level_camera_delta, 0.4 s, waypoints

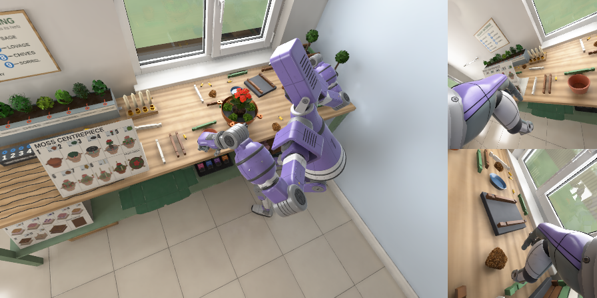R 564 1051 1294, 11 97 24, -92 1 38, 32, tips 15 14 124, 16 79 125, 6 44 74, -10 40 66. L 11 814 507, 0 100 -1, 87 0 -49, 33, tips 15 -14 124, 15 -80 125, 7 -44 74, -10 -40 66. Base. Camera 1947, 8 84 53, 100 -9 0

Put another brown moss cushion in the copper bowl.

R496566493500496501499t500501500i500499500m500500500r500500500 L500500500500500500501i500500500m500500499r500500499
